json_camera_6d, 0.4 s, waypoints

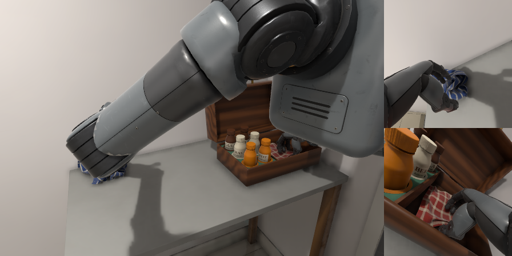R 384 103 974, -2 85 52, -39 -49 78, 45, tips 17 16 124, 26 78 124, 6 77 124, -15 74 121. L -285 105 897, 4 91 40, 62 29 -73, 56, tips 17 -11 123, 27 -83 125, 6 -83 124, -16 -83 121. Camera 537, -3 -92 -40
{"right": {"position": [0.384, 0.103, 0.974], "rotation": [-0.919, 0.190, -0.344, -0.393, -0.488, 0.780], "gripper": 0.045, "thumb": [0.017, 0.016, 0.124], "index": [0.026, 0.078, 0.124], "middle": [0.006, 0.077, 0.124], "ring": [-0.015, 0.074, 0.121]}, "left": {"position": [-0.285, 0.105, 0.897], "rotation": [0.784, -0.279, 0.555, 0.620, 0.294, -0.728], "gripper": 0.056, "thumb": [0.017, -0.011, 0.123], "index": [0.027, -0.083, 0.125], "middle": [0.006, -0.083, 0.124], "ring": [-0.016, -0.083, 0.121]}}

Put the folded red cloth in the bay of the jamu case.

{"right": {"position": [0.386, 0.081, 0.960], "rotation": [-0.914, 0.265, -0.308, -0.390, -0.366, 0.845], "gripper": 0.044, "thumb": [0.017, 0.016, 0.124], "index": [0.026, 0.077, 0.124], "middle": [0.006, 0.077, 0.124], "ring": [-0.016, 0.077, 0.121]}, "left": {"position": [-0.285, 0.105, 0.897], "rotation": [0.784, -0.279, 0.555, 0.620, 0.295, -0.728], "gripper": 0.056, "thumb": [0.017, -0.011, 0.123], "index": [0.027, -0.084, 0.124], "middle": [0.006, -0.083, 0.124], "ring": [-0.016, -0.083, 0.121]}}
